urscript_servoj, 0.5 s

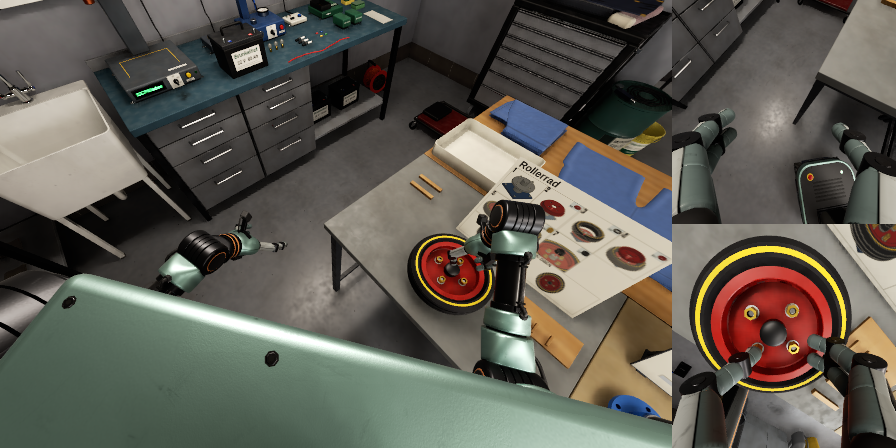R joints 9 7 104 5 -111 83, 458 -278 149, 2 -4 -100, 14 -99 4, 50, tips 0 -34 145, 12 33 146, -12 34 146. L joints -32 35 127 21 -53 103, 402 301 150, 60 -11 -79, -18 -98 0, 107, tips 0 63 145, 12 -61 147, -12 -62 147. Torso joints 931. Base. Camera 119 18 797, 50 12 -86, 23 -97 0
servoj([0.1545, 0.1163, 1.8086, 0.0811, -1.9420, 1.4441]) # right
rq_move(154) # right
set_thumb([0.000, -0.034, 0.145]) # right
set_index([0.012, 0.033, 0.146]) # right
set_middle([-0.012, 0.034, 0.146]) # right
servoj([-0.5504, 0.6073, 2.2192, 0.3748, -0.9251, 1.7907]) # left
rq_move(38) # left
set_thumb([0.000, 0.063, 0.145]) # left
set_index([0.012, -0.061, 0.147]) # left
set_middle([-0.012, -0.062, 0.147]) # left
set_torso([0.931])
set_base([0.000, 0.000, 0.0000])

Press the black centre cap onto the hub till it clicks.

servoj([-0.1121, 0.6256, 2.0615, 0.3995, -1.6198, 1.6785]) # right
rq_move(144) # right
set_thumb([0.000, -0.036, 0.146]) # right
set_index([0.012, 0.035, 0.146]) # right
set_middle([-0.012, 0.036, 0.146]) # right
servoj([-0.5485, 0.6089, 2.2169, 0.3775, -0.9246, 1.7905]) # left
rq_move(39) # left
set_middle([-0.012, -0.062, 0.146]) # left
set_base([0.000, 0.000, 0.0002])
